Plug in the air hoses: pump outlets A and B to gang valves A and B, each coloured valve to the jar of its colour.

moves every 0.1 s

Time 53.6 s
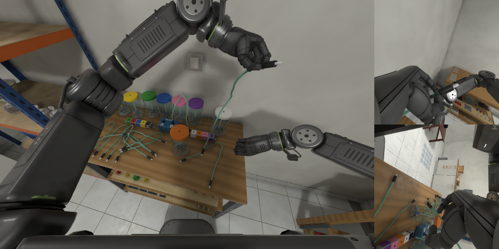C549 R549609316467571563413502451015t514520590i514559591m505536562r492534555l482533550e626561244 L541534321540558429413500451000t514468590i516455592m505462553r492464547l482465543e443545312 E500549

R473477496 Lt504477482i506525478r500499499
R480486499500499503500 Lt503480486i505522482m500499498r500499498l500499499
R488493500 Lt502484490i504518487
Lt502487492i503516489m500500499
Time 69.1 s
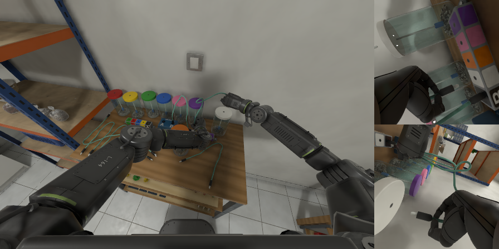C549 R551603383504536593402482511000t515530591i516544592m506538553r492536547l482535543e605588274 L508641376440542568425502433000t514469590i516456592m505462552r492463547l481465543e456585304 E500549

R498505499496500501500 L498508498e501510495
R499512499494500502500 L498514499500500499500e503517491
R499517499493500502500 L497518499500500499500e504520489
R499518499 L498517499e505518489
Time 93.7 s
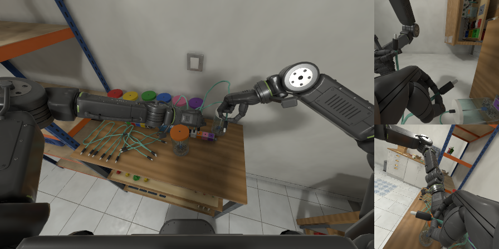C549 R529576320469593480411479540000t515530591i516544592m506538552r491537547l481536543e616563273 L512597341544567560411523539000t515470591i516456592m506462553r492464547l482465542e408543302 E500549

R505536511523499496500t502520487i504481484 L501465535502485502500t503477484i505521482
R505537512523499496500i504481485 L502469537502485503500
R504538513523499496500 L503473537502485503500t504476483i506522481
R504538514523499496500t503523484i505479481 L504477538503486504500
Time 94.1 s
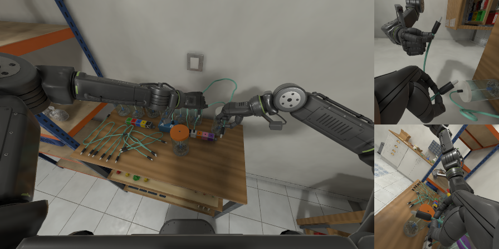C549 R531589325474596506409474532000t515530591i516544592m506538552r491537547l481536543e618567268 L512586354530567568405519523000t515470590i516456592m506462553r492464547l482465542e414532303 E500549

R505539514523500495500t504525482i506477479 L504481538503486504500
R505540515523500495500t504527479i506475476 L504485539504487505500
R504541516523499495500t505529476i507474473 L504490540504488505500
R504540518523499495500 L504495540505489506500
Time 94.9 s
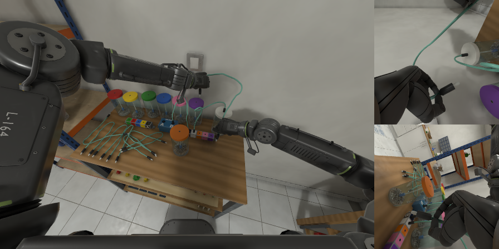C549 R535616340484582555405471515000t515531591i516545592m506538552r491537547l481536543e617577263 L515582383502561579400505498000t515470590i516456592m506462553r492464547l482465542e437525307 E500549

R503537529523499495500 L499520535509494508500
R502536531523499494500 L499525533510495508500e522538512
R500534534523500494500 L498529531511496508500e515549512
R499532536522500494500 L497532529512496508500e513556511
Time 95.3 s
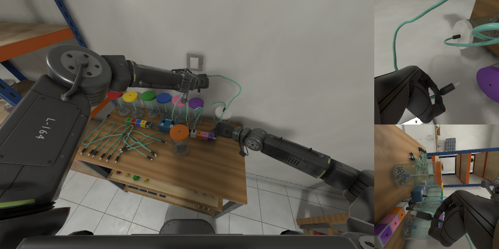C549 R536629352488566575403475507000t515531591i516545592m506538552r491537547l481536543e612585265 L515589395491552585400497491000t515470591i516456592m506462553r492464547l482465542e444535310 E500549

R498528537522500494500 L495532526513496508500e513555508
R498525536521499494500 L495531523513497508500e515550504
R498519529518499495500e483507518 L497527518510498506500e517543501
R498513521513500496500e482509516 L498522513507499504500
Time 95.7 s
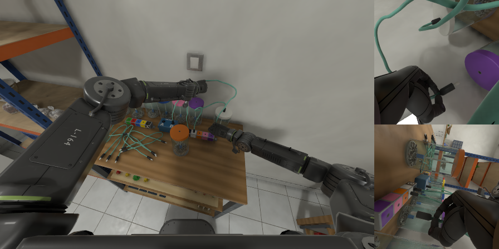C549 R536637364491546588402480500000t515531591i516545592m506538552r491537547l481536543e605590272 L514599404484539591401490486000t515470591i516456592m506462553r492464547l482465542e449551312 E500549

R498508513508500498500e487507510 L499516508
R498505507t504524480i507475477r500500499e491504507 L499511504502500501500
R498502502502500499500t503521485i505478482m500500499r500501498l500500499e495502505
Rt502517489i504482487
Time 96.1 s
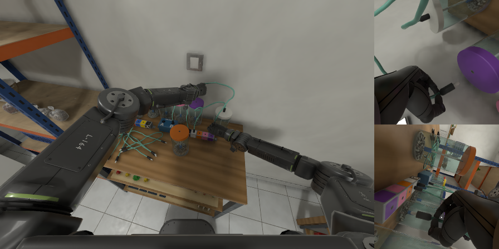C549 R536640368491540591402482498000t515531591i516545592m506538552r491537546l481536543e602592275 L514603407483535592402488486000t515470591i516456592m506462553r492464547l482465542e452557311 E500549

R499499499t502515491i504484489
R499499499i504484488r500500501l501500500
Rm500500501
hold
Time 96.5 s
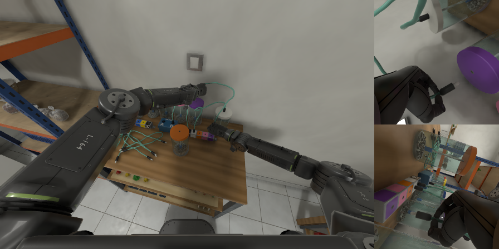C549 R536640368492540591402483498000t515530591i516544592m506538551r492537546l481536542e602592275 L514603407483535592402488486000t515470591i516456592m506462553r492464547l482465542e452558311 E500549

hold
Rr500499500
L498499497
hold
hold
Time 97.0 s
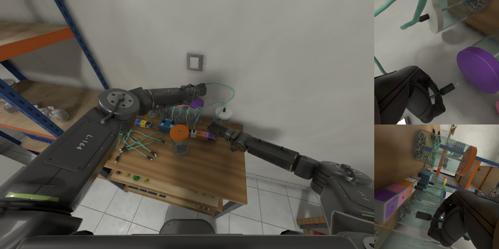C549 R536640368492540591402483498000t515530591i516544592m506538552r492536547l482536542e602592275 L514603407483535592402488486000t515470591i516456592m506462553r492464547l482465542e452558311 E500549

Rl500500501 L498499498
hold
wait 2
R499501499498500500500 L499502498501500498500
R499504499496500500500 L499505498503500496500
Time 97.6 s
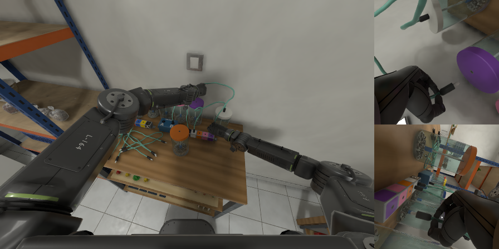C549 R536640368492540591402483499000t515530591i516544592m506538552r492536547l481536543e602592275 L514604407483535592402489486000t515470591i516456592m506462553r492464547l482465542e452558311 E500549

R499511500494500500500 L498511498504500493500
R499517500494500500500 L497515499505500491500
R500517500495500500500 L496517499505500492500
R499513499 L497515499
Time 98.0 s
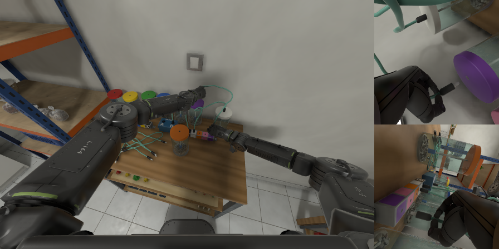C549 R536645369491546588402482500000t515530591i516544592m506538552r492536547l481536543e600591278 L514608407486532594401498486000t515470591i516456592m506462553r492464547l482465542e449569310 E500549

R499508499 L497510498
L499504498501500499500
R499500498
hold
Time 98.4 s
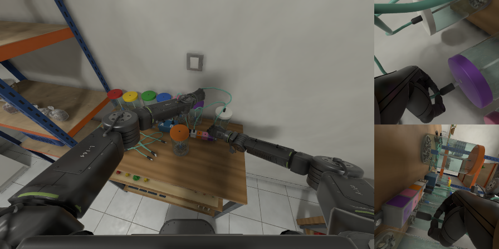C549 R536647369491547588402482500000t515530591i516544592m506538552r492536547l481536543e600591279 L513611407486531594401500486000t515470591i516456592m506462553r492464547l482465542e449574309 E500549

hold
hold
R499500498 L499499498
R500502498 L499500498
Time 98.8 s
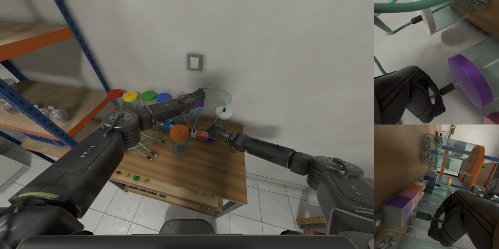C549 R536647368491547588402482500000t515530591i516544592m506538552r492536547l481536543e600591278 L513611407486531594401500485000t515470591i516456592m506462553r492464547l482465542e450574309 E500549

R500504498 L499502498
R499505498 L499504498
R499506498 L499505498
R499506498 L499505498
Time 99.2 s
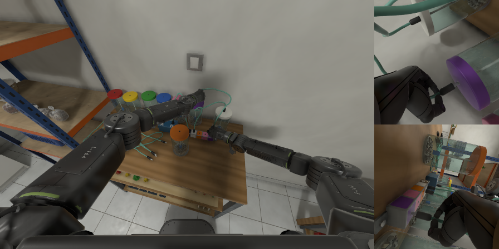C549 R536649368491547588402482500000t515530591i516544592m506538552r492536547l481536543e599591279 L514613407486531594401500486000t515470591i516456592m506462553r492464547l482465542e450575308 E500549

L498503498
Rt502519488i504482486
Rt503521485i505479483
Rt503523483i506478480
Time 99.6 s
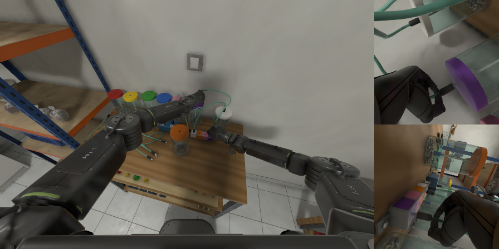C549 R536650369491547588402482500000t515530591i516544592m506538552r492536547l481536543e599592280 L514613407486531594401500486000t515470591i516456592m506462553r492464547l482465542e451576309 E500549

Rt504526480i507476477
Rt504528477i507474474
R499501500t505528476i508474473
R499502501 L499501500
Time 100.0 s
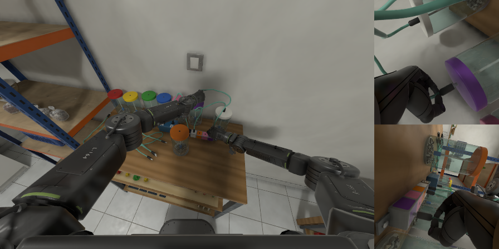C549 R536650369491547588402482500000t515531590i516545592m506538552r492536547l481536543e599592280 L513613407486531594401500485000t515470591i516456592m506462553r492464547l482465542e451576309 E500549

R499504502 L499503500
R500512503t505527477 L499511501
R500519502 L498519502
R500518502 L497519501
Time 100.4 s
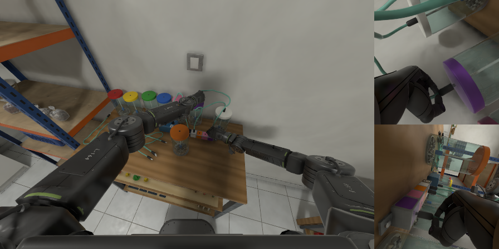C549 R536651370491547588402482500000t515533590i516546591m506538552r492536547l481536543e597592281 L514614408486531594401500486000t515470590i516456592m506462553r492464547l482465542e453578308 E500549

R500514500t505526478i508471475 L497513500
R499503501 L499502501
R498496500t505525479 L499495501
R498495500 L499494500
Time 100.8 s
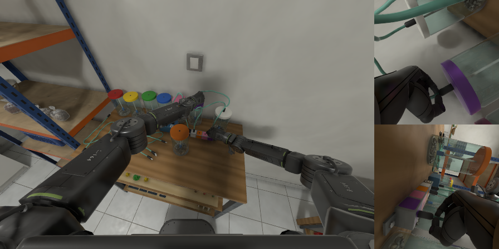C549 R536652370491547588402482500000t515533590i516547591m506538552r492536547l481536543e597592282 L513616409486531594401500485000t515470590i516456592m506462553r492464547l482465542e454578308 E500549

Rt505525478
hold
hold
hold
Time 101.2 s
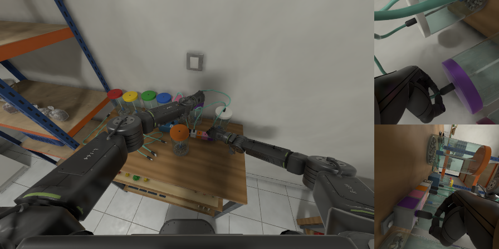C549 R536651369491547588402482500000t515533590i516547591m506538552r492536547l481536543e597592279 L513615407486531594401500486000t515470590i516456592m506462553r492464547l482465542e451577308 E500549

hold
hold
L498498497
hold
hold
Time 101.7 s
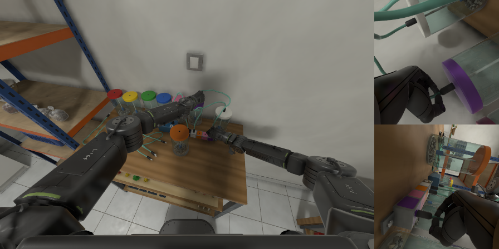C549 R536651369491547588402482500000t515533590i516547591m506538552r492536547l481536543e597592279 L513615407486531594401500485000t515470590i516456592m506462553r492464547l482465542e451577307 E500549

L499498498
Rt504524479i507472476m500500501 Lt503477484i505521482
Rt502515489i504481487m500499503r500500501l501499502 Lt502485491i503512490m500500502r500500501l501501502
R499499498t500499499i500500498m499499505r500498505l501498504 Lt500501499i500495498m500500504r500501503l500501503
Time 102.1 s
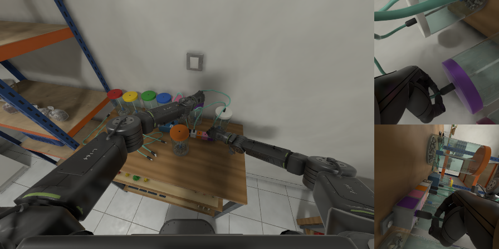C549 R536651369491547588402482500000t515532590i516546591m506537554r492536548l482535544e597592279 L513615407486531594401500485000t515470590i516455591m506462554r492464548l482466543e451577307 E500549

Rt499488501i498512500m499499506r500498507l501498506 L498499499t499509500i498486500m500501507r500501505l500501505
R499500498t499487501i498515500m500499507r500499506l500499503 Lt499512501i498485500r500501505
Rt498487501i498513500 L499499497m499500505
R499500496t499495500i499504500m500500503r500500502l500500501 L500498496t500504500i500496500m500500503r500500504l500500501
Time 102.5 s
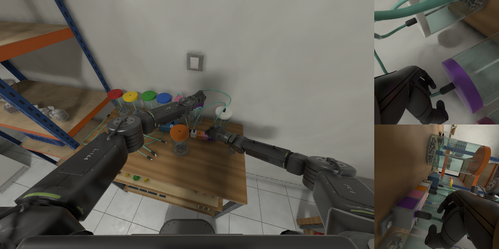C549 R536651369491547588402482500015t514520591i514560591m505536561r492534554l482533548e598592279 L513615407486531594401500486016t514480591i514441591m505463560r492466553l482466548e452577308 E500549

R499500493t500500499 L500497492t500500499r500500504l500500501
R499499486t500502500 L500494486t500499500r500500505l500500501
R499497477i500499500l500500501 L502490476i500501500r500501504l500500501
R500497467 L503486468r500501500l501501502
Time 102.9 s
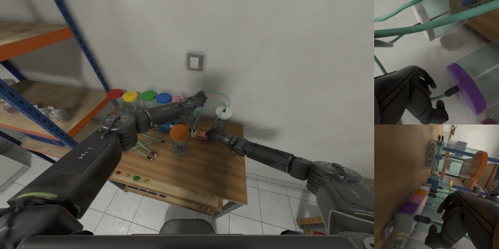C549 R536651365491547588402482500016t514520591i514560591m505536562r492534555l482533549e600594276 L514613403486531594401500485016t514480591i514440591m506463562r492466558l482466549e447576308 E500549

R499498460500500500500 L504481463r500500498
R499498459 L504479462r500500497
R499499465 L504481467
R500499474 L502484476r500500499
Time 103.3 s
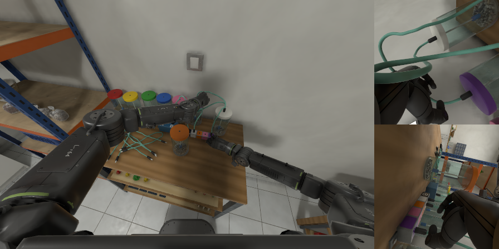C549 R536651352492548588402482500015t514520591i514559591m505536562r492534555l482533550e604598264 L516606391486531594401500486015t514480591i514441591m506463562r492467556l482467550e437572309 E500549

R499499485 L501491486
R499499493
hold
hold
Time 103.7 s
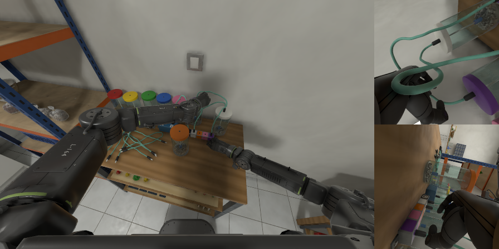C549 R536651349491547588402482500015t514520591i514559591m505536562r492534555l482533550e605599260 L516605389486531594401500485015t514480591i514441591m506463562r492466556l482467550e436571309 E500549

hold
hold
hold
L499498499
hold
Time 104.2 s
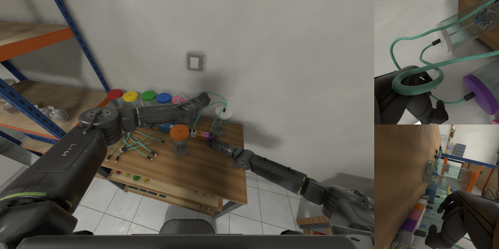C549 R536651349491547588402482500015t514520591i514559591m505536562r492534555l482533550e605599260 L516605389486531594401500485015t514480591i514441591m506463562r492466556l482467550e436571309 E500549

hold
L499499499
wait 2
L500490491
L501479482499499499500e494483503
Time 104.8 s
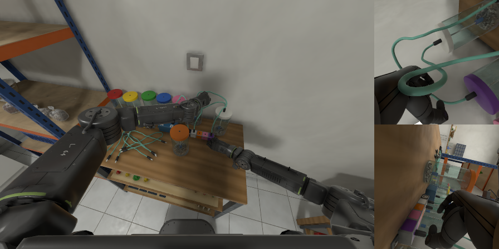C549 R536651349491547588402482500015t514520591i514559591m505536562r492534555l482533550e605599260 L516603387486531594401500485015t514480591i514441591m506463562r492466556l482467550e435570309 E500549

L501465471497499498500
L500455463495498497500
L496450458492496496500
L492448457490495495500
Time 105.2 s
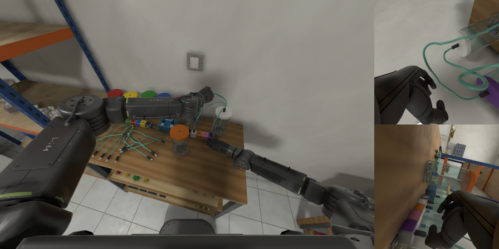C549 R536651349491547588402482500015t514520591i514559591m505536562r492534555l482533550e605599260 L516589375485538591402503482016t514480591i514441591m506463562r492466556l482467550e430560310 E500549

L485452458486493493500
L478459460484492491500e476471494
L471471466482491490500e474478492
L467483473481491489500e472486490
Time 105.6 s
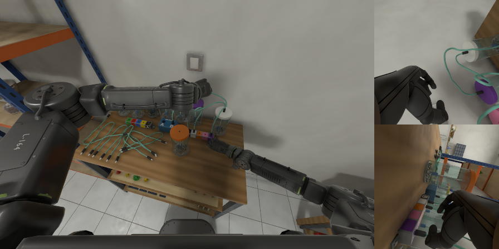C549 R536651349491547588402482500015t514520591i514559591m505536562r492534555l482533550e605599260 L509577363482555581404509472016t514480591i514441591m506463562r492466556l482467550e422551309 E500549

L465495482481490489500e471494489
L464505487481490489500
L464514492482489489500
L464521495482489489500
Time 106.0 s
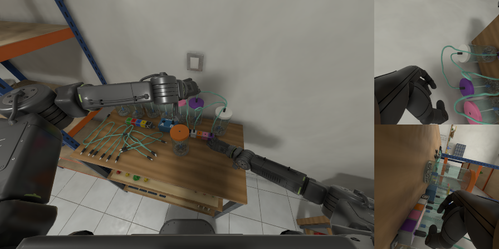C549 R536651349491547588402482500015t514520591i514559591m505536562r492534555l482533550e605599260 L497580358482574565410514459016t514480591i514441591m506463562r492466556l482467550e412550305 E500549

L464527497482489488500
L465532499482490488500
L466536500482490488500
L467540501483490488500
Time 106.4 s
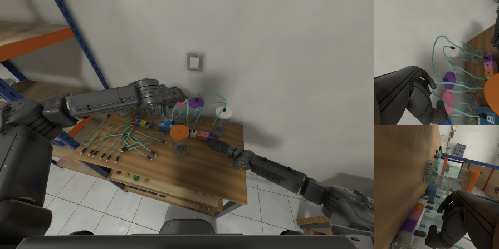C549 R536651349491547588402482500015t514520591i514559591m505536562r492534555l482533550e606599260 L486591358486588545418515445016t514480591i514441591m506463562r492466556l482467550e403556300 E500549

L468543502483489488500e480519484
L469546503483489488500e483518485
L470548503483489487500e485519485
L470549504484489487500e488521486
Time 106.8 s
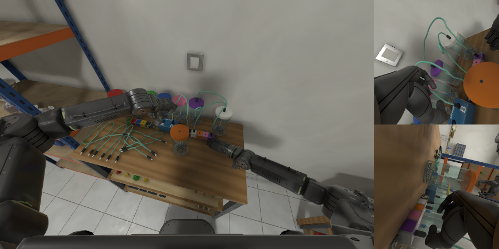C549 R536651349491547588402482500015t514520591i514559591m505536562r492534555l482533550e606599260 L475607358496597525428514432016t514480591i514441591m506463562r492466556l482467550e396563294 E500549

L470551504485489486500e489520486
L471552504485490486500
L472554504485490486500
L473554505485490486500
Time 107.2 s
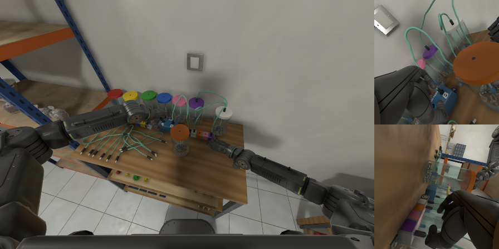C549 R536651349491547588402482500015t514520591i514559591m505536562r492534555l482533550e606599260 L466626360510599506439511422016t514480591i514441591m506463562r492466556l482467550e393569290 E500549

L474555506485489486500
L474555506486490485500
L475554506486490485500
L477553506487490485500
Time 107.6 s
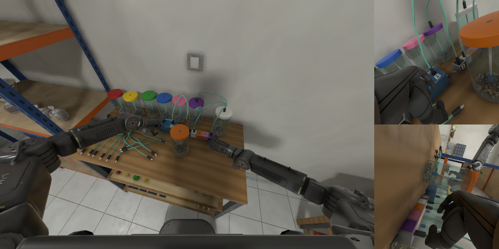C549 R536651349491547588402482500015t514520591i514559591m505536562r492534555l482533550e606599260 L458645362528596491450506413016t514480591i514441591m506463562r492466556l482467550e394578288 E500549

L481547505488491486500
L485541504489492487500
L490531502491494489500
L495523501493495492500
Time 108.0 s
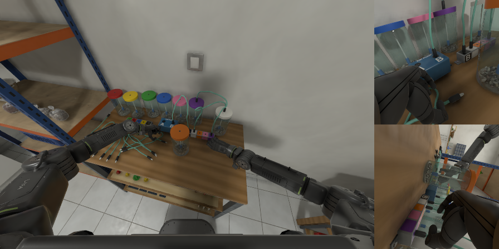C549 R536651349491547588402482500015t514520591i514559591m505536562r492534555l482533550e606599260 L454658363543589482459501409016t514480591i514441591m506463562r492466556l482467550e401589286 E500549

L498513500
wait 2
L500500498500500500500
hold
L500499499
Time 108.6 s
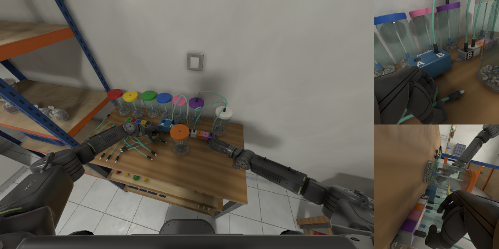C549 R536651349491547588402482500015t514520591i514559591m505536562r492534555l482533550e606599260 L453661363545587480460500408016t514480591i514441591m506463562r492466556l482467550e403592287 E500549

hold
L504504497501499502500t500495500i500504501
L511514493503496507500
L513521492504496509500i500505500e503498504
L509521494t501498500i501506500
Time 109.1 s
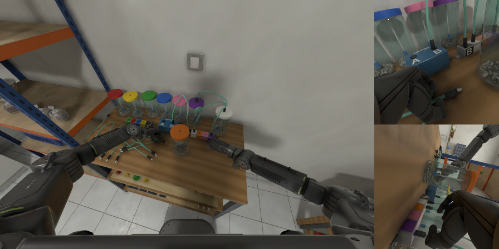C549 R536651349491547588402482500015t514520591i514559591m505536562r492534555l482533550e606599260 L455664362542589483463499407010t514476591i514444592m506463562r492466556l482467550e403592287 E500549

L504516497i501505500
Lt501498500i501505500
Lt500497500i501505500
Lt500497500i501505500
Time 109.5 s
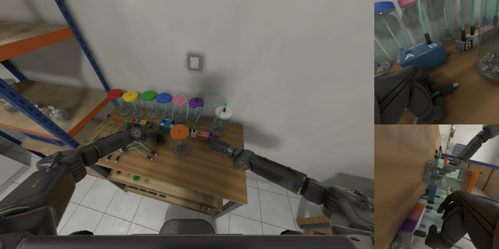C549 R536651349491547588402482500015t514520591i514559591m505536562r492534555l482533550e606599260 L457669362538591485464500407004t515474591i516452592m506463562r492467555l482467550e405593287 E500549

Lt499497500i500505500
Lt499496500i500505499
Li500505499
Lt500495499i501505498
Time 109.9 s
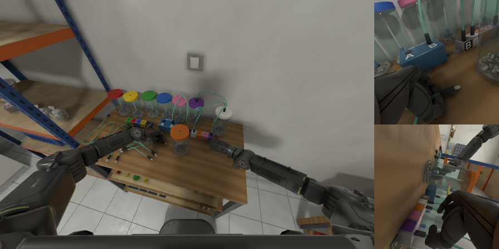C549 R536651349491547588402482500015t514520591i514559591m505536562r492534555l482533550e606599261 L457669362538591485464500407000t515471591i516455593m506463562r492467555l482467550e405593288 E500549

Lt499498499i500501499
Lt501488493i503512492m500500499r500500499l500500499
Lt503478485i505520483m500500497r500500498l500500498
Lt504472477i507525474r500500498
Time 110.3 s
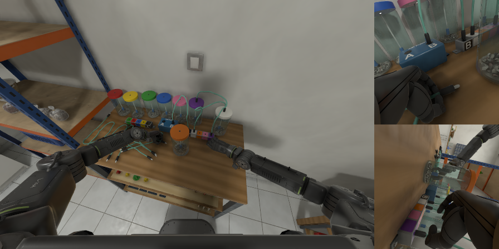C549 R536651349491547588402482500015t514520591i514559591m505536562r492534555l482533550e606599260 L457669362538591485464500407000t515470590i516456592m506463561r492466554l482467549e405593287 E500549

L499500498i507525475m500500497r500500498l501500498
Li507525476m500500497r500500498l501500498
Lt504476483i506523481r500500498
Lt503480487i505520485m500500497r500500498l500500498
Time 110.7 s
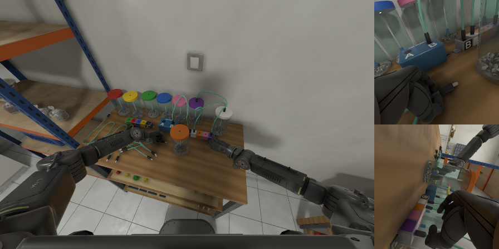C549 R536651349491547588402482500015t514520591i514559591m505536562r492534555l482533550e606599260 L457669362538591485464500407000t515469589i516455591m506463557r492467551l483467547e405593287 E500549

Lt502484491i504517489r500500498l500500498
L500494498t501487492i503515491m500500498r500500498
L500479495m500500498r500500498l500500498
L500462492t501486492m500500498r500499498
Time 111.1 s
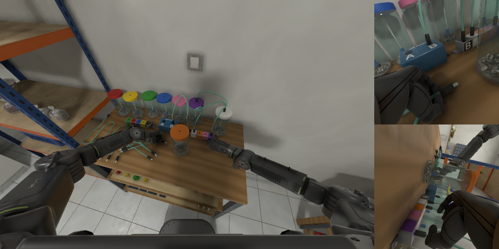C549 R536651349491547588402482500015t514520591i514559591m505536562r492534555l482533550e606599260 L456667361538591485464500407000t515470590i516456591m506463554r492467549l482467545e403592287 E500549

L500446488t501485491i503515490m500499498l500499499
L500438485500500500500t502482489i504518487e468457496
L500433484t503479486i505520484r499499499
L500432485t503476483i505522481l500499499
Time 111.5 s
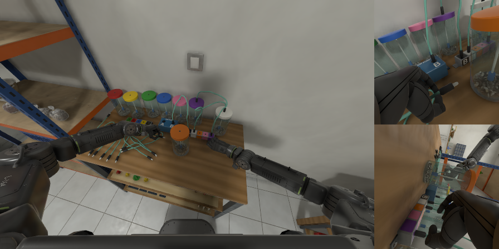C549 R536651349491547588402482500015t514520591i514559591m505536562r492534555l482533550e606599260 L456648357538591486464500407000t515470590i516456591m506462552r492466547l482466544e392578285 E500549

L500431485499500499500t504474481i506523479r500499500
R498498495499499500500 L500431486498501498500t504473478i507525476r500499500
R495495486497497499500 L500431486498502497500
R488488477495493498500 L500430487498502496500e485473488
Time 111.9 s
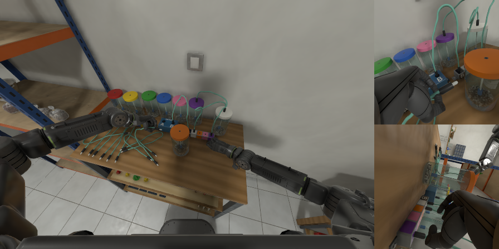C549 R536650348490548587402482499015t514520591i514559591m505536562r492534555l482533550e606599260 L456625353539591485464500407000t515469589i516456591m506462552r492465547l482465543e385568281 E500549

R476478471492488497500 L500431487497502496500e488474490
R464470470490485497500 L500430487497503495500t504474479e490475491
R455467472490485496500 L500431488496503494500
R450466475491486496500 L499431490496504493500
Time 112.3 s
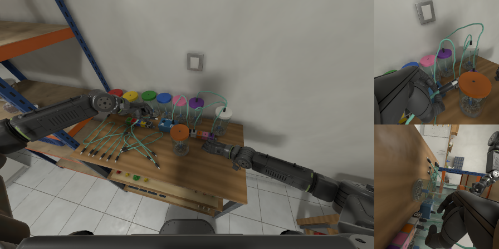C549 R525642339480557580402485486015t514520591i514559591m505536562r492534555l482533550e609593263 L456601349544588481462499408000t515469589i516455591m506462552r492464547l482465543e381559277 E500549

R446466477493488495500 L499431490496504492500
R444467479494490495500 L499431491496504491500
R443468481496492494500e468522521 L499432492495505490500
R442469484498495494500e460524524 L499432494494505489500
